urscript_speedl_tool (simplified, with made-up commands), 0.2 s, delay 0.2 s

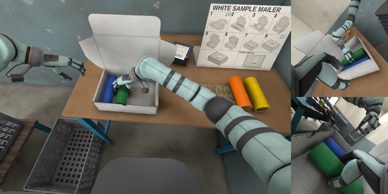R -112 498 343, -17 99 2, -98 -17 8, 49, tips 13 7 105, 18 68 105, 4 68 105. L -279 374 332, 20 98 7, -93 21 -32, 44, tips 13 -11 104, 18 -68 105, 3 -68 105. Base. Head 2 50. Camera 1335, 0 85 52, 100 0 0

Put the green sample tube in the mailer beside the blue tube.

right: speedl(in_tool([-0.001, -0.136, -0.142, 0.16, 0.00, 0.00]), a=5)
right: rq_move(56)
right: set_thumb([0.000, -0.034, 0.000])
right: set_index([0.000, 0.041, 0.000])
right: set_middle([0.000, 0.036, 0.000])
left: speedl(in_tool([0.000, 0.002, 0.000, 0.00, 0.00, 0.00]), a=5)
left: rq_move(116)
left: set_thumb([0.000, 0.000, 0.000])
left: set_index([0.000, 0.000, 0.000])
left: set_middle([0.000, 0.000, 0.000])
set_base([0.000, 0.000, 0.00])
set_head([0.00, 0.00])
